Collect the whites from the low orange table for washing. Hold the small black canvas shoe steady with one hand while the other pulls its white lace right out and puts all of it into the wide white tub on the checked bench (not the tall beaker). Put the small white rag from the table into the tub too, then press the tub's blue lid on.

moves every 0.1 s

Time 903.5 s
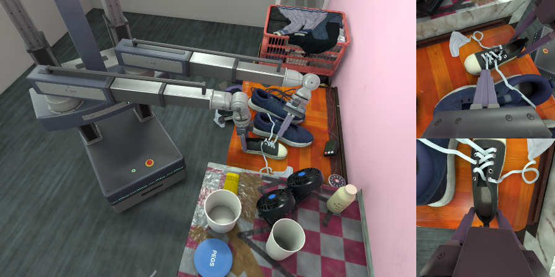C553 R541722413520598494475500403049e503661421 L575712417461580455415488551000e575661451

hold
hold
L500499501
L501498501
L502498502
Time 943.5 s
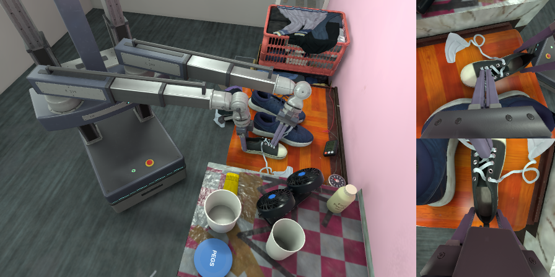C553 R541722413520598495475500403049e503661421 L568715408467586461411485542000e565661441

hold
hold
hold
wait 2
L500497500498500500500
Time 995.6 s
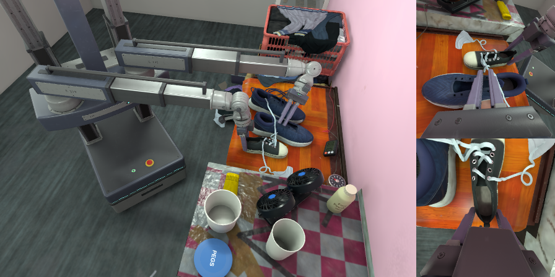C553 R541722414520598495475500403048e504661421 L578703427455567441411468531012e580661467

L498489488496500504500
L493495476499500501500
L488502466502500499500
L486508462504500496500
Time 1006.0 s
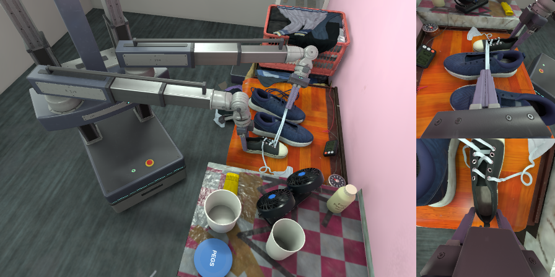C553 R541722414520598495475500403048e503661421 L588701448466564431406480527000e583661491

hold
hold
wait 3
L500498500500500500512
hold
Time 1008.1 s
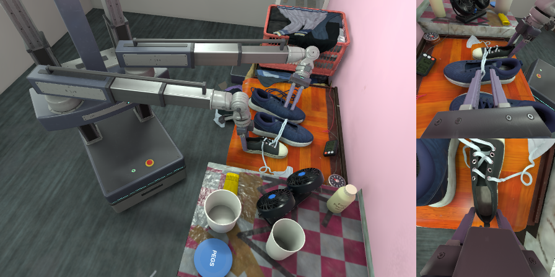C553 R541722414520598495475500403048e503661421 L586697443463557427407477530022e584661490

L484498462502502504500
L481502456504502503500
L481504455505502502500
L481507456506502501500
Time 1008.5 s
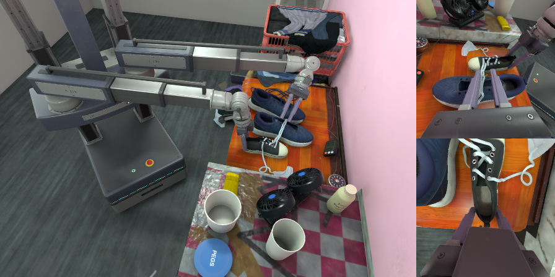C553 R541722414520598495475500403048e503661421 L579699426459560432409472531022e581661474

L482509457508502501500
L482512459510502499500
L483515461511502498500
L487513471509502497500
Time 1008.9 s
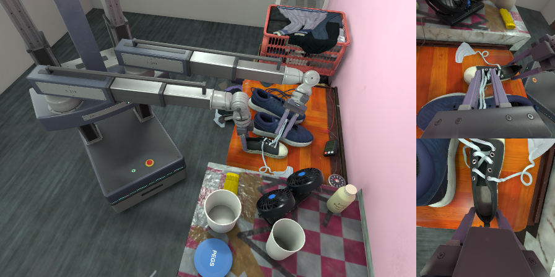C553 R541722414520598495475500403048e503661421 L572704410457569441410469530022e575661455

L491509480507501498500
L495504490
hold
hold
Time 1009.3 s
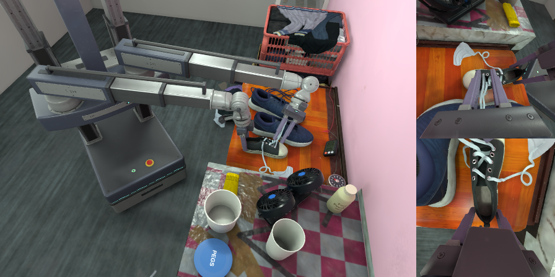C553 R541722414520598495475500403048e503661421 L571706406458572445409469529022e573661448

L500501500501500498490
L499504499502501496500
L498508499505502494500
L498511499506502494500
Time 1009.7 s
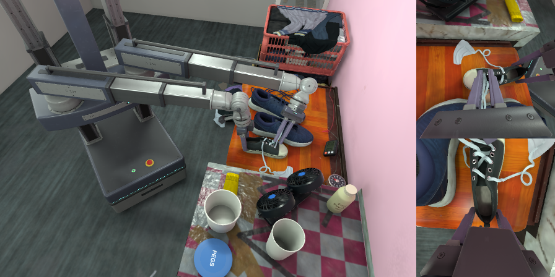C553 R541722414520598495475500403048e503661421 L570709406461576448408473529012e571661446

L499511499507502494500
L499509499506501494500
L499507498505500495500
L498506498505500496500
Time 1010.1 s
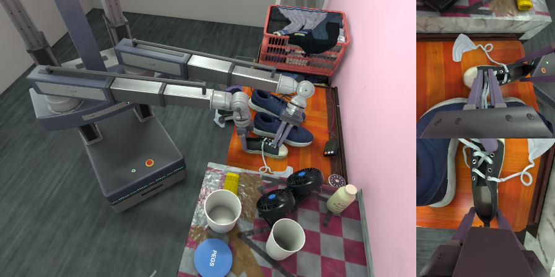C553 R541722414520598495475500403048e503661421 L570713406466583455407477528012e568661442

L499504499504500497500
L499502500503500498500
hold
hold
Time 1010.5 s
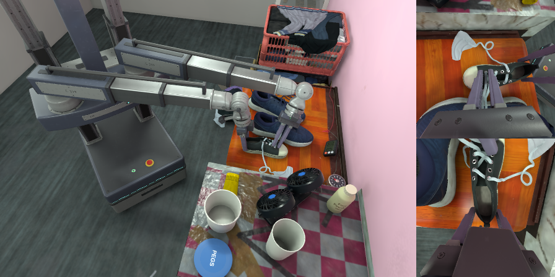C553 R541722414520598495475500403048e503661421 L570714406468585458406478528012e566661440

hold
L499498499500500500488
hold
hold
L500499500
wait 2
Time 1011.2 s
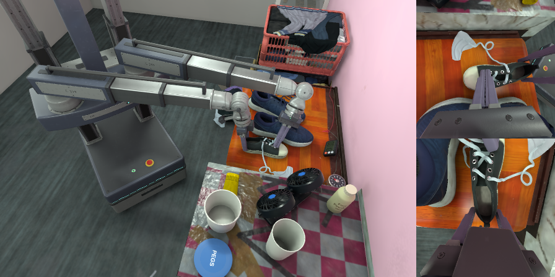C553 R541722414520598495475500403048e503661421 L570714405468585458406478528000e566661440

hold
hold
hold
hold
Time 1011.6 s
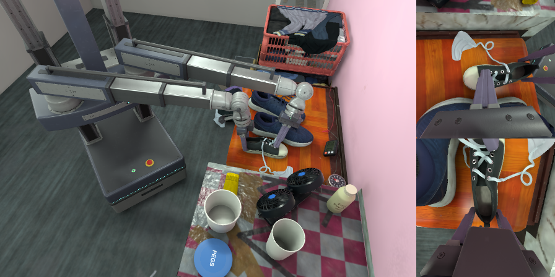C553 R541722414520598495475500403048e503661421 L570714405468585458406478528000e566661440

hold
hold
hold
L500497500498499498500
L500496500495498496500
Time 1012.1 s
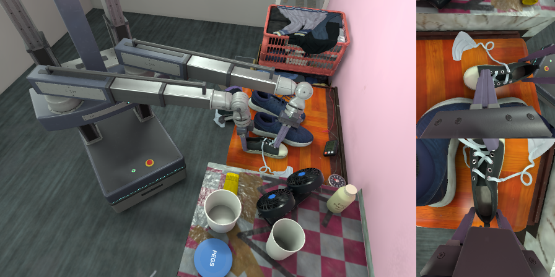C553 R541722414520598495475500403048e503661421 L570714405469584456406480527000e566661440

L500495501492497493500
L501494502491497491500
L501493502491496490500
L503493502492496490500
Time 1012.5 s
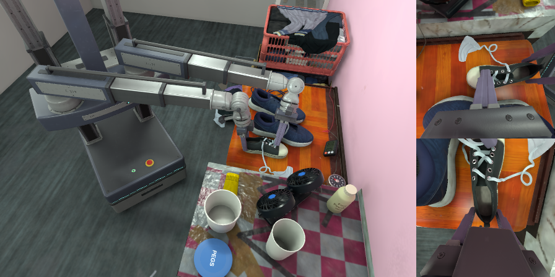C553 R541722414520598495475500403048e503661421 L571712406481582445403494524000e559661447

L511491503492497492500
L522490504492498495500
L531488506492499499500
L535489506493499500500
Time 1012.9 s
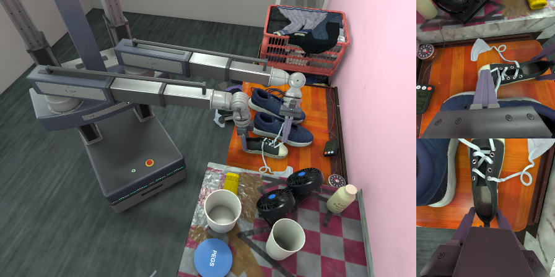C553 R541722413520598495475500403048e503661421 L580709408487576436402502522000e562661453

L539492506495500501500
L540495504498500500500
L541498503500500500500
L538500503
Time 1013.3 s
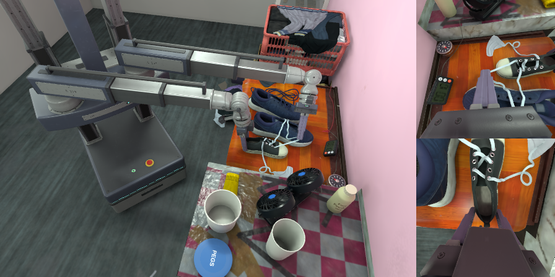C553 R541722413520598495475500403048e503661421 L596708410487574434402502522000e577661456

L533501502502500499500
L525501502
L514500501
hold
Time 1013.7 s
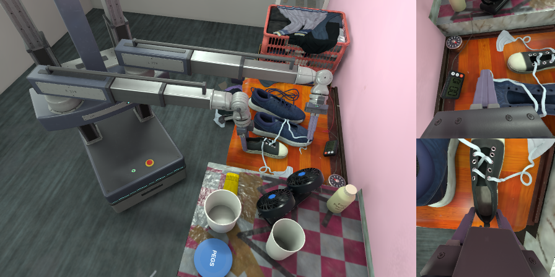C553 R541722413520598494475500403048e503661421 L605709410487575435402502522000e588661456

hold
hold
hold
hold
L500493497497500501500
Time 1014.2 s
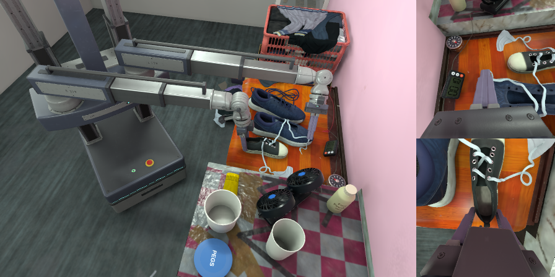C553 R541722413520598495475500403048e503661421 L605708410487575435402503522000e588661456

L500487495493500501500
L501479492487499501500
L501471489483499501500
L501465486481499502500
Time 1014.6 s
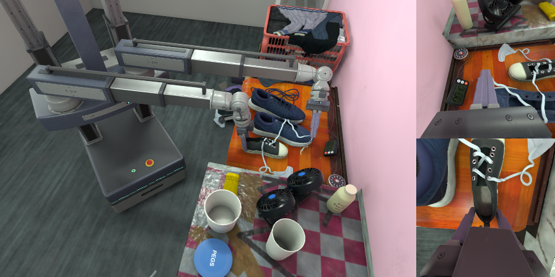C553 R541722413520598495475500403048e503661421 L605700407487562423402505520000e589661459

L501462483480500502500
L501460479480500502500
L502458474479499502500
L502457471479499502500
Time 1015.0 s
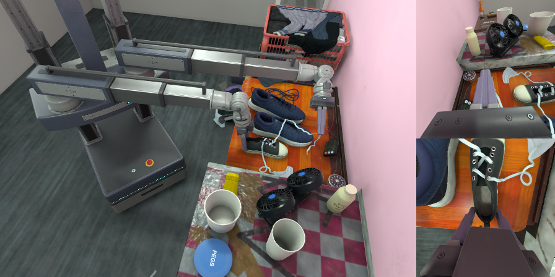C553 R541722413520598495475500403048e503661421 L606685398486538409402507518000e590661460

L502456469480499502500
L502455467480499502500
L501456467480499501500
L500460468482499501500
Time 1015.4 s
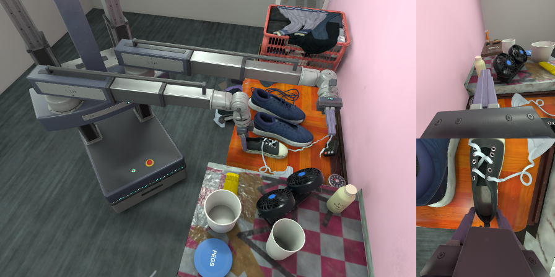C553 R541722413520598495475500403048e503661421 L607669386486512402402509515000e591661454

L499468470486498500500
L501486477494497497500
L503504486502495495500
L505522494510495493500
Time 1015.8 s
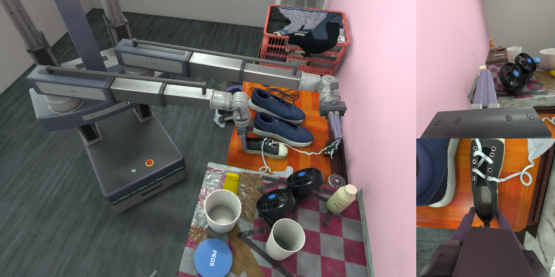C553 R541722413520598494475500403048e503661421 L608666377491507401401514510000e589661446

L505532499515494493500
L506537502518494493500
L506537503518495493500
L506536505518496493500
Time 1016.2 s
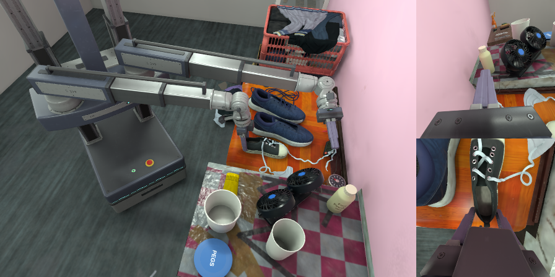C553 R541722413520598494475500403048e503661421 L610680378500530405403522507000e586661445

L506533508517496494500
L505531511517496495500
L505529513516496496500
L504528513516497496500
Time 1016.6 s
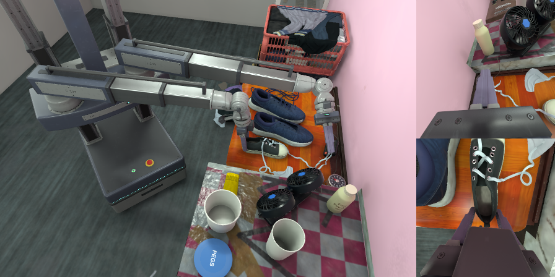C553 R541722413520598494475500403048e503661421 L613693383508550414404527507000e584661444

L504527513516497497500
L504527512516498498500
L504526512517498498500
L504524512516499498500
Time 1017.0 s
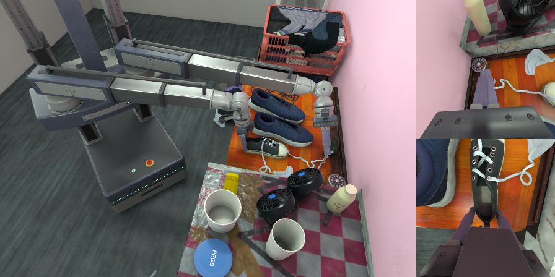C553 R541722413520598494475500403048e503661421 L615704387512567427405528511000e583661441

L503522513516498499500
L503519514514499500500
L502516514513499501500
L502511512510499501500
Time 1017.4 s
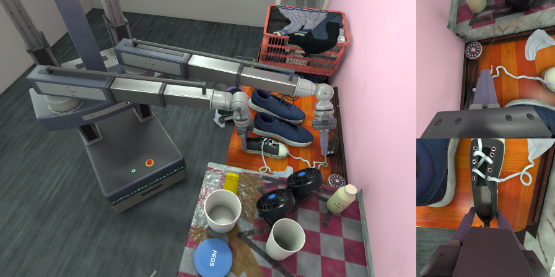C553 R541722413520598494475500403048e503661421 L616711393513580441404525514000e584661438

L501507508507499500500
L500503504504500500500
hold
hold
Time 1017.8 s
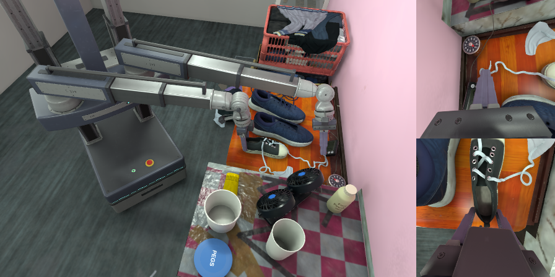C553 R541722413520598494475500403048e503661421 L616713394513582445404525515000e584661437

hold
L499498499500500500512
hold
hold
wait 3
